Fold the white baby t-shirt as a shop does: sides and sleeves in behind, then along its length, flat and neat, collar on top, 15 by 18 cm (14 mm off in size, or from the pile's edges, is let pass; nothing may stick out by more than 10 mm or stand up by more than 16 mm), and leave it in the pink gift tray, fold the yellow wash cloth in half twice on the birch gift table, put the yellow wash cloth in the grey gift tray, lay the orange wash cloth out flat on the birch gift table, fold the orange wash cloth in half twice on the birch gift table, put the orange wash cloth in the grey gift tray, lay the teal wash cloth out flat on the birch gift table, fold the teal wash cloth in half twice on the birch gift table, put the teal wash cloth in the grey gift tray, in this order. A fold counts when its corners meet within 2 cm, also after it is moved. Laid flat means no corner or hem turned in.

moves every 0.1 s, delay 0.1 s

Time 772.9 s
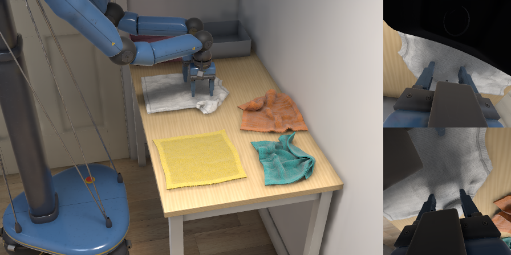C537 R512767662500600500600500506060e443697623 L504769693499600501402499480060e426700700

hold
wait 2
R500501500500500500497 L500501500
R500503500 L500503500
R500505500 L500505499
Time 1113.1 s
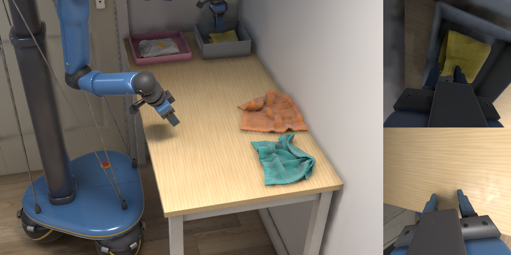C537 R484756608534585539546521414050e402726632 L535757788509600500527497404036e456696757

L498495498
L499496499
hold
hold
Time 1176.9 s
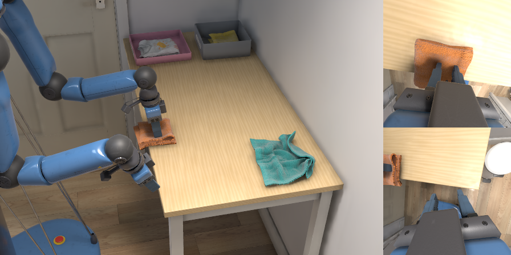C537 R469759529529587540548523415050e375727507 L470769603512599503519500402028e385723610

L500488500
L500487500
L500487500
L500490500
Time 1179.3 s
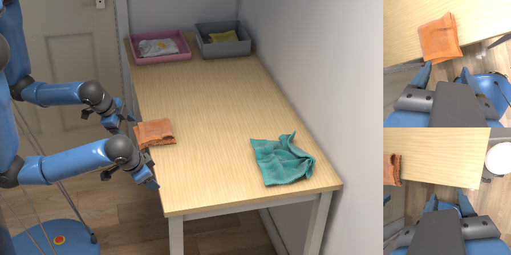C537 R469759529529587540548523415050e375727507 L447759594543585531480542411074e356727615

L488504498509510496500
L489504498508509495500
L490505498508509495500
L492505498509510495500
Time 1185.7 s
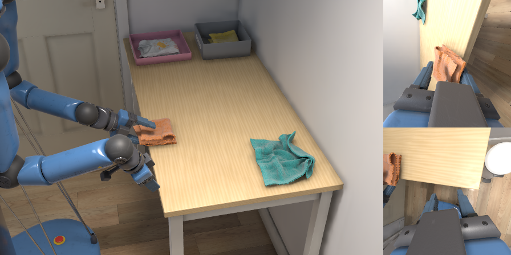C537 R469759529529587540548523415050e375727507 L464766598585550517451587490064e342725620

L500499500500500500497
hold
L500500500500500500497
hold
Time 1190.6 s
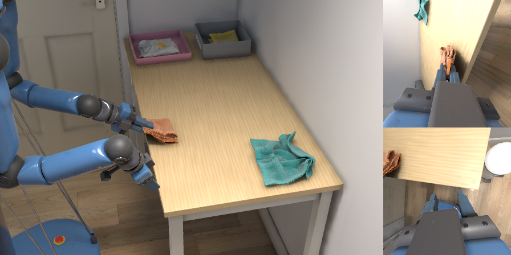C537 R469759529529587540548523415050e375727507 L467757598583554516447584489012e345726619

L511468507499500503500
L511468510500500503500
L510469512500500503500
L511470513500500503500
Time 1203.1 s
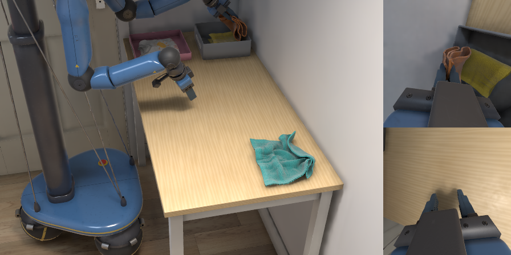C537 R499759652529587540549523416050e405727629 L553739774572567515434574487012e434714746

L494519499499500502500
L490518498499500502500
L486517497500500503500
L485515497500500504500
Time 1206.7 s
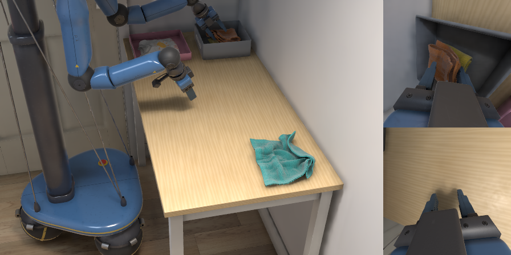C537 R499759652529587540549523416050e405727629 L536755771558581512421559484052e425719744

hold
hold
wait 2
L498497499
L495494498500500501500
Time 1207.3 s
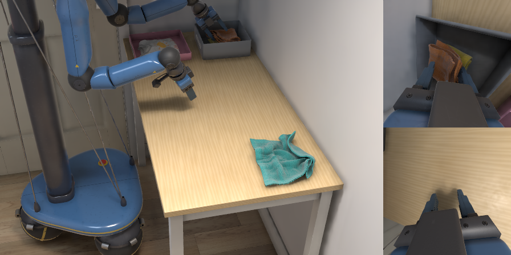C537 R499759652529587540549523416050e405727629 L536755771557581512421559484060e425719744

L493491498
L492488498500500501500
L490486498499500502500
L491484498499500504500
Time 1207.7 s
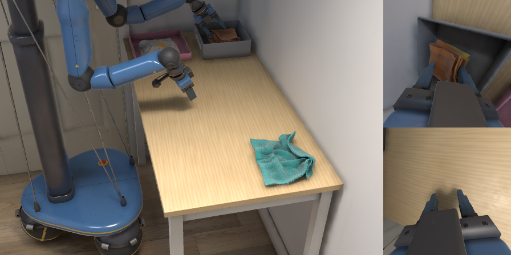C537 R499759652529587540549523416050e405727629 L533752770556582512420558484060e424719744

L492482497499500507500
L494482495498500510500
L496483493497500511500
L499483492498500512500
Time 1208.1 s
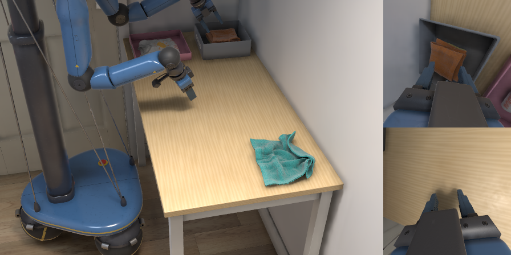C537 R499759652529587540549523416050e405727629 L529743768546588509414547483060e430717745

L501484490498500511500
L504486489498500510500
L506489488498500509500
L507490489498500508500
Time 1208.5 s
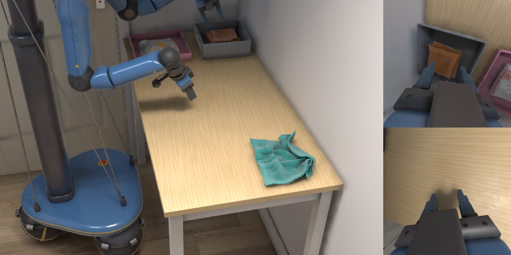C537 R499759652529587540549523416050e405727629 L530738764533594507408534482060e438712745

L506493491499500506500
L505495493499500504500
L503497496
hold
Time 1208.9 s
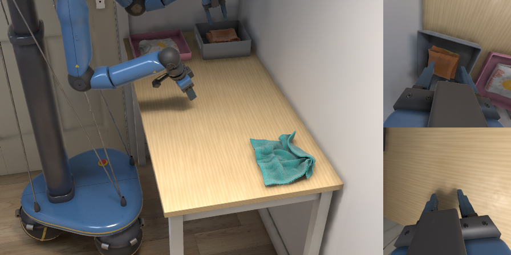C537 R499759652529587540549523416050e405727629 L533734760524597505405525481060e445707744

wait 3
L500500500
hold
L500500501
hold
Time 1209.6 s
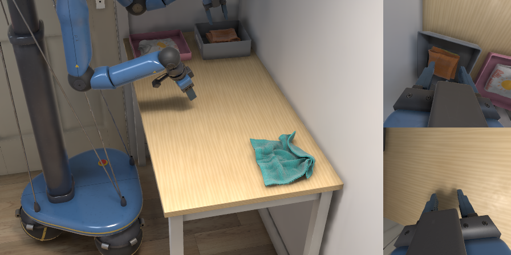C537 R499759652529587540549523416050e405727629 L533734760524597505405524481060e445706744

hold
hold
R502498499499498500497 L500500496500500501497
R505497497497495499500 L500500491
R509496495496493499500 L500500487499501501500
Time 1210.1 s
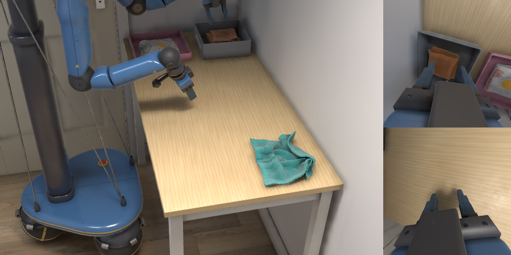C537 R500758652528587540550522416050e406727629 L533734759523597505405524481060e446706744

R511494495495491498497 L500501483
R513493494494489498500 L500501480499501501497
R515493494493488498497 L500501479499501502500
R516493494492487498500 L500502479499501502497
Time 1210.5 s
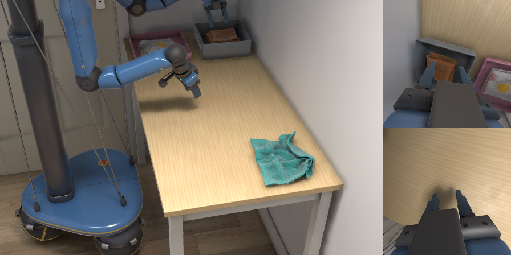C537 R504756650525589537561515423044e413727629 L533735752522597503404522482055e446706741

R516493495493487498500 L500503479499501501500
R516493496493487497500 L500503478499501501497
R515494498493488497500 L501503479499501502500
R515495499493488498500 L501503479499501502497
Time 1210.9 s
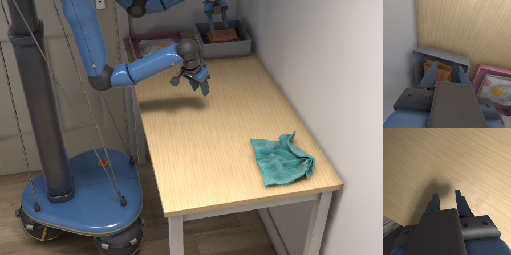C537 R512753647522592532576504435041e424726629 L533736743520598502404520483048e446706738

R516495500493487498500 L501503480499501501500
R517496501493487498500 L501504480499501501497
R517496503493487498500 L501504480499501501500
R516497503494487499500 L501505479499501501500
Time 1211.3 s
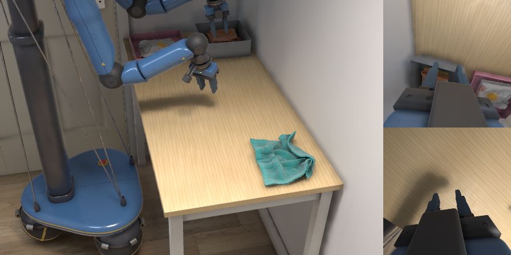C537 R519751647519595526587496451041e433724630 L533738734518598500403517484042e447706734

R516497504494487500500 L501506480499501502500
R517497504494487500500 L502506480
R518497504495486500500 L502507480498501501500
R518497503495486500500 L502508480498501501497
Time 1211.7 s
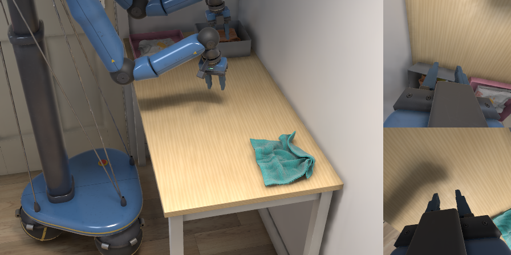C537 R526750649515597520595492470041e443721631 L534740725515599499402515485042e448705731

R518497504495487500500 L501508480499501501500
R518498504494487500500 L501509481499501501500
R518498504494487499500 L501510481
R518498504495488499500 L502509483499501501500
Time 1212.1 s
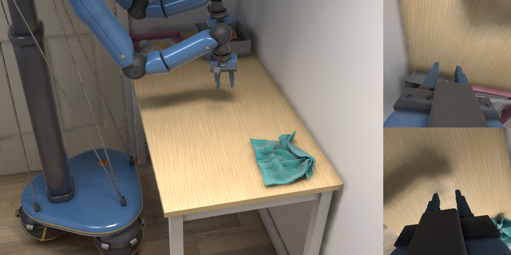C537 R534749650510598515599491492041e453717634 L535744716514599497402513486040e449704727

R516498504496489500500 L502508485499501501500
R512499502497491500500 L501506488
R509499502497494500500 L501505491500500501500
hold
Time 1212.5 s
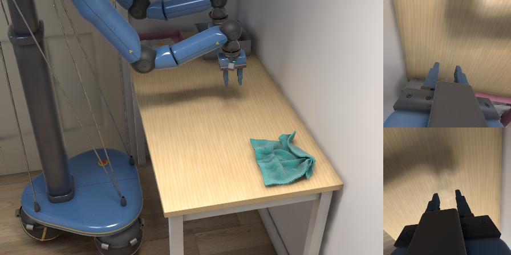C537 R542749652508599510599491510041e461712636 L535748709512599496401511487039e451702724

R501499500500499499500
hold
hold
hold
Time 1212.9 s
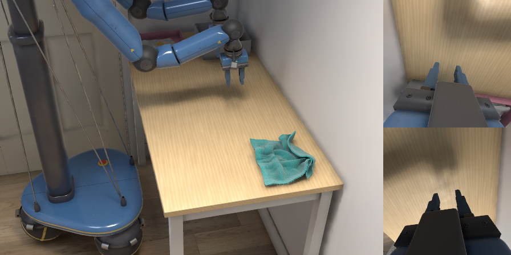C537 R542749652509599509599490512041e461712636 L536748708511599496401511487039e451702724

B500496500
B500490500
B500482500
B499475499
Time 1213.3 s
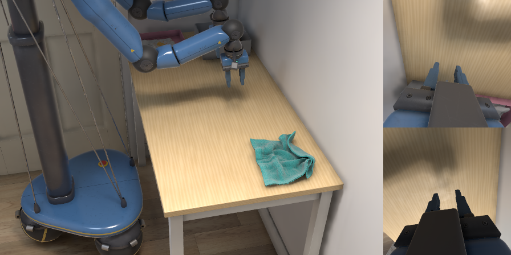C537 R543748650509599509599490512041e461712634 L536749707511599495401511487039e451702722

B499467499
B499461499
R500500499 B499456499
B499452498
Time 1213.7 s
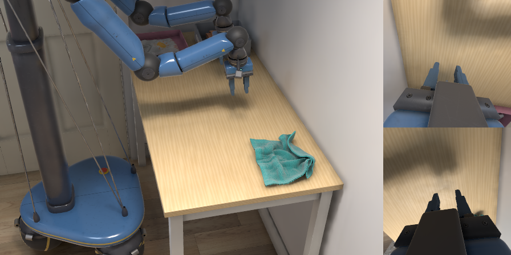C537 R546749634509599509599490512041e464712621 L539748691511599496401511488039e454702709

B499448498
B498444498
B498442498
B498440498
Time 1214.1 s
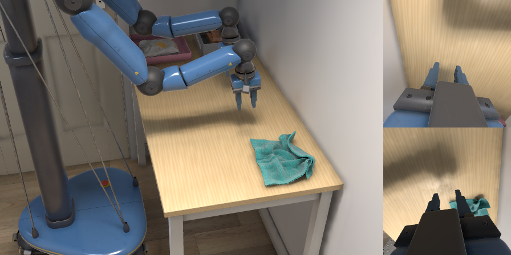C537 R550749610509599509599490511041e468712598 L543749667511599496401511488039e458702686

B499439498
B499438498
L500500500 B499439498
B498442499
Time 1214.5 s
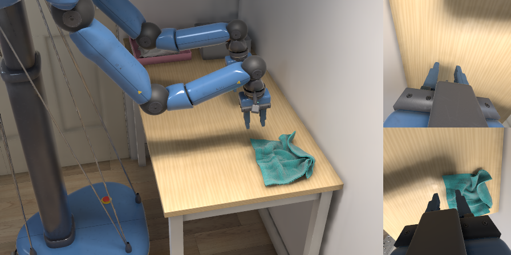C537 R554749582509599509599490511041e472712571 L548749639511599496401511489039e463702659

B498445499
B498448498
B499452498
B499458499
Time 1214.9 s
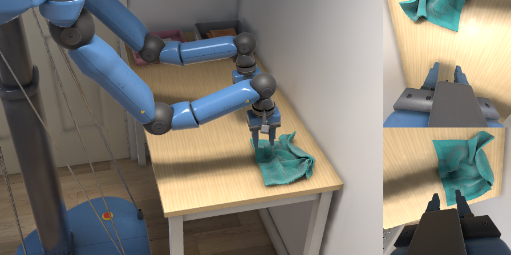C537 R558749558509599509599490510041e476712546 L552748614511599496401511489039e467702634

B499464499
B499469499
B500476499
B500483499
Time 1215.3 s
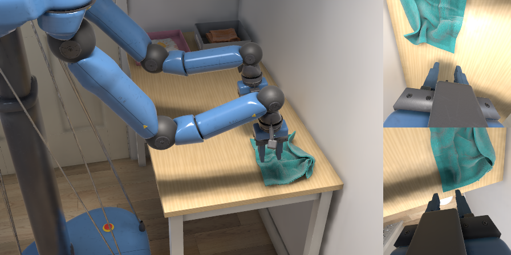C537 R560749542509599509599490510041e478712529 L555749598511599496401511490039e470702617

B500491500
hold
hold
hold
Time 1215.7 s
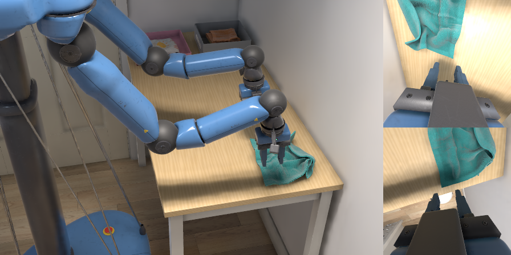C537 R561749538509599509599490510041e479712524 L556749595511599496401511490039e471702613

hold
hold
hold
hold
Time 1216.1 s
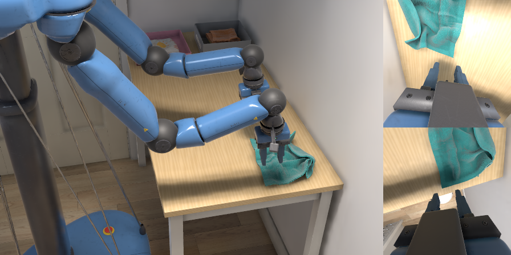C537 R561749539509599509599490510041e479712525 L555749595511599496401511490039e471702613

hold
hold
R500503501 L501503499
R501507502499499501500 L502507497501500501500
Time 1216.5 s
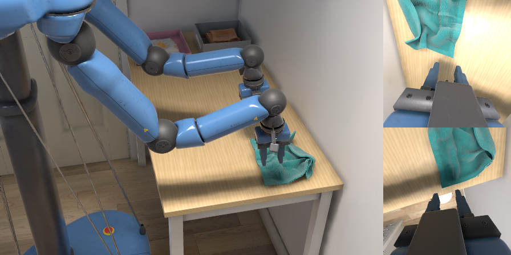C537 R561749539509599509599490510041e479712524 L556749595511599496401511490039e471702613

R502512503498499502500 L502512495
R503515503498499502500 L504515494501501502500
R503518504497499502500 L504517495501501502500
R503520504497499503500 L503519495502501502500
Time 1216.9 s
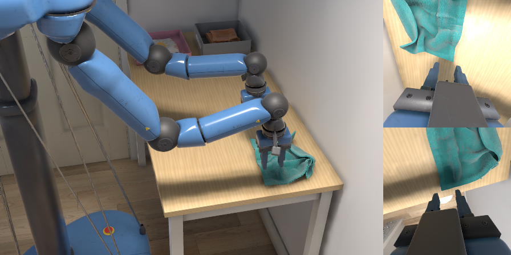C537 R562755540506600506599493511041e480711526 L557754593509600497401508491039e473700611

R503520504497499503500 L503521495502501502500
R502520503497499502500 L503520496501501502500
R501521502497499502500 L501520497501501502500
R501520501497499502500 L500520498502501502500
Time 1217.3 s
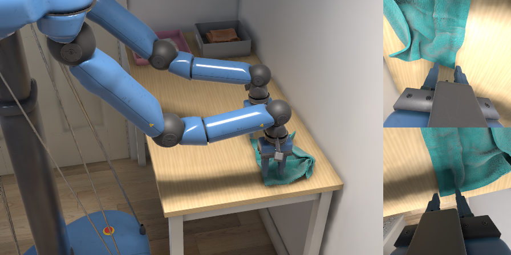C537 R563765542501600501599499513041e484708528 L558765591505600500400505492039e478693609

R500518500 L500519499501500501500
R499516500 L501516500
R499513500 L500513501
R500509500 L500509500
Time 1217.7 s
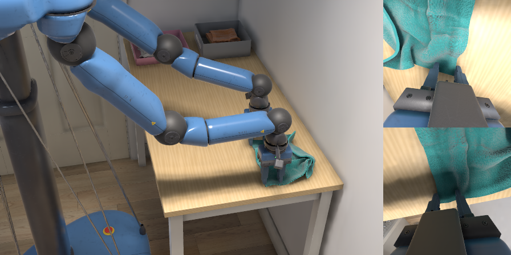C537 R563772542500600500599500514041e485708528 L558772591504600501400504493039e482688608

L500504500
hold
hold
R500503500
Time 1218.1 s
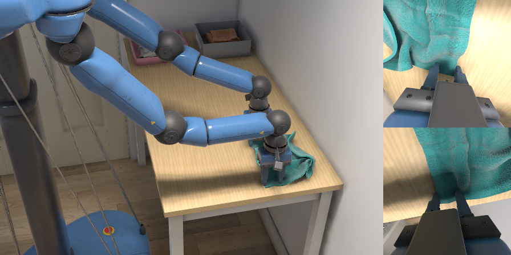C537 R563773542501600500599499514041e485707528 L558773591504600500400504492039e484685607

hold
R500503500500500501497 L500504500500500500497
hold
hold
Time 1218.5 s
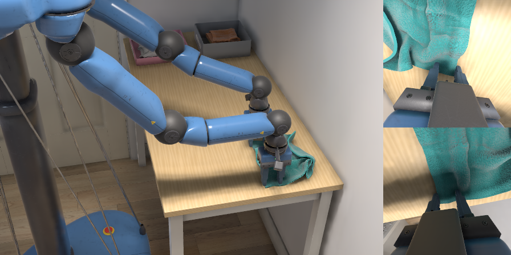C537 R563773542500600500599500514041e485707528 L558773591504600501400504492040e484685607

L499504500500500500497
R499503500500500501497
L500503501500500500497
R499503500500500500497
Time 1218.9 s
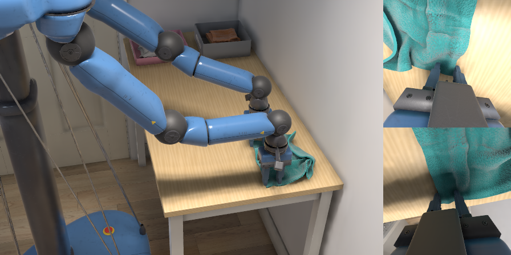C537 R564773542500600500599500514035e485707528 L558773591504600501400504493032e483686607

L499504500500500500497
R499503500500500501497
L499503501500500500497
R499503499500500501497
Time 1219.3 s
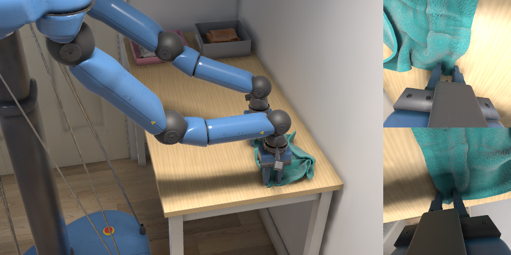C537 R563773542501600500599499514029e485707528 L558773591504600500400504493026e483686607

L500504500500500501497
R499503500500500501497
L499503501500500500497
R500503500500500501497
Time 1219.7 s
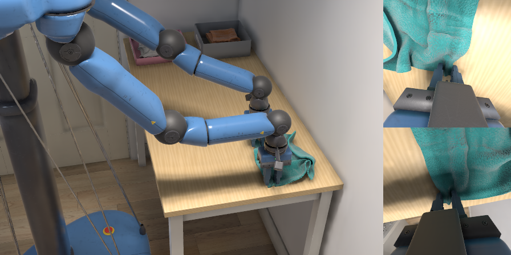C537 R563773542500600500599500514024e485707528 L558773591504600500400504493020e485684607

L499503501500500500497
R499503500500500500497
L499503500500500501497
R499503499500500501497
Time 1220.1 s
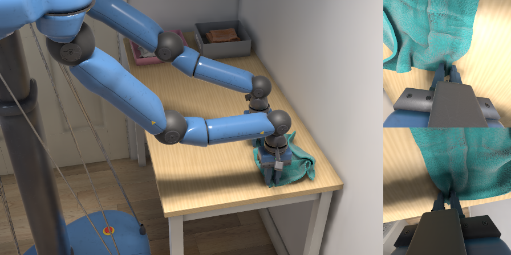C537 R564773542501600500599499514018e485707528 L558773591504600500400504493015e483686608

L499504500500500500497
R499503500500500501497
L499503501501500500497
R499503500500500500497
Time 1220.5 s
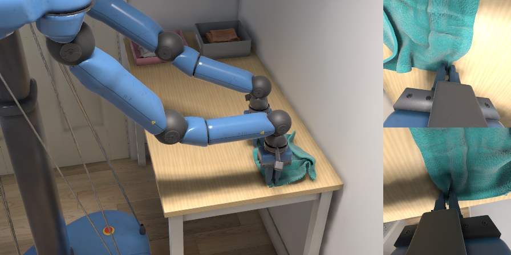C537 R563773542500600500599500514013e485707528 L558773591504600500400504492010e483686607

L499504500500500501497
R499503499500500501497
hold
hold
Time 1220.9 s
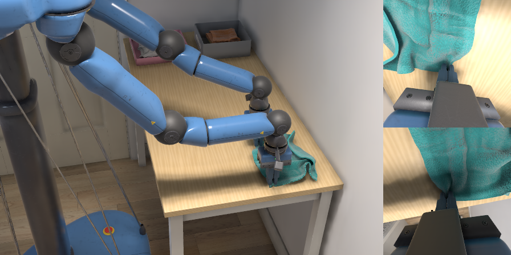C537 R563773542500600500599500514007e485707528 L559773591504600501400504492005e484685607

hold
R499498500500500499497 L498499501500499500497
R499492500500500498500 L496493501500499499500
R498485501500501496500 L495485502500498498500
R497479502501501495500 L494478503500497497500
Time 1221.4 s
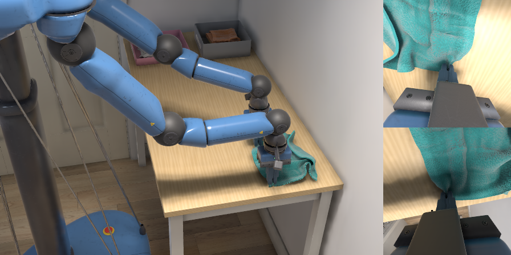C537 R563771542503600500599497514005e482710528 L558771591505600501401505491004e478693608

R495475504501501494500 L492474505500497495500
R495473505501500492507 L490473506501497494507
R493474507501500492500 L489474508501498493500
R491475509502500492500 L489475510501499492500
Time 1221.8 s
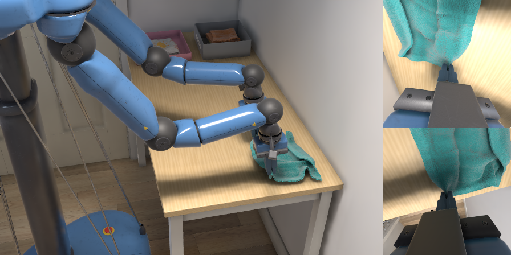C537 R562761543511599501598488513004e477713528 L555761593512599501401512487004e470702610

R489476510502499492500 L488476513502499492500
R488477512501499492500 L486476514502499492500
R488477513501499492500 L486477514501499492500
R488476513501499492500 L486477514501499492500
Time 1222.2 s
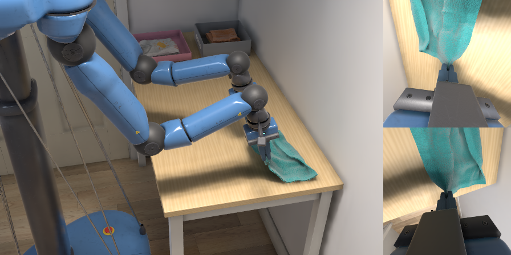C537 R557750548524597503596476514005e469717528 L550750598524597503404524486005e460711613

R489476514501499492500 L487477514501499492500
R489477513501499492500 L487477514502499492500
R489477511502499492500 L488476513502499492500
R490476511502499492500 L489475512502499492500
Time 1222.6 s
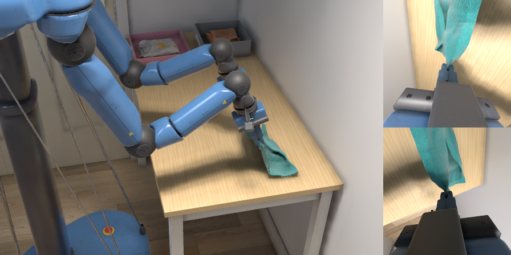C537 R552740554535593505592464515005e463720529 L544740604536593505408536486005e451716616

R490475511501499492500 L489476512502499492500
R491475511501499492500 L489476512501499493500
R491475511502499492500 L489475512501499493500
R491475511502499493500 L489475511502499492500
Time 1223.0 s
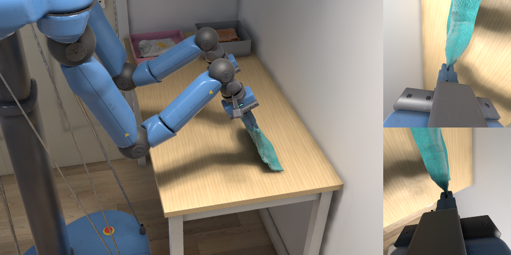C537 R547727559548587508586452515005e458722530 L538728610547588508414548485005e444720618

R491476510502499493500 L490475511502499492500
R491475511501499492500 L490475511501499492500
R491475511501500492500 L489475512501499492500
R491475511502500492500 L489475512502499492500
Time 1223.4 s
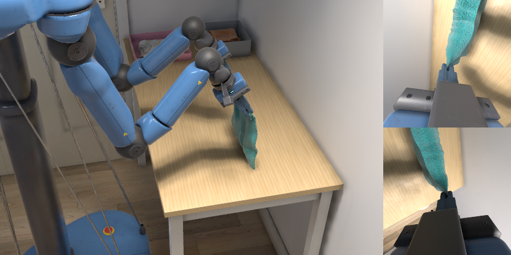C537 R543716564557581511580442515005e456722532 L534717615558581510420558485005e440722619

R492477510502499493500 L491477511502499493500
R493480508501499494500 L492480509501499494500
R495484506501499495500 L494484506501500495500
R497488505501500496500 L496488505501500497500
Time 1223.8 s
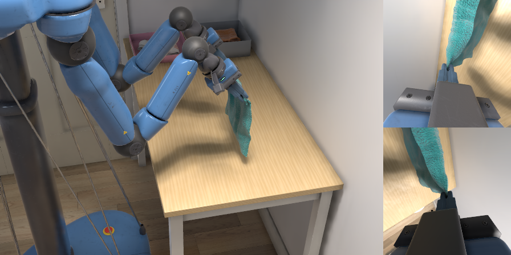C537 R540708568564576513574434514005e455722533 L530708619565575512426566485005e439722620

R498494503 L498494503
L500498501500500499500
L500500500
hold
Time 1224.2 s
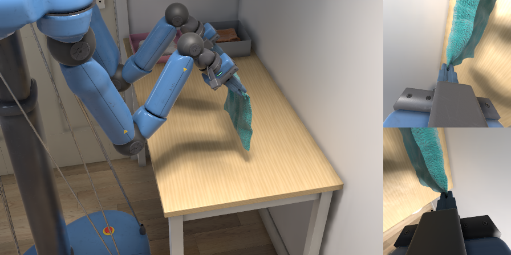C537 R539705569567573513572432514005e455722534 L529705621567573513428568486005e438722620

hold
hold
L500500499
hold
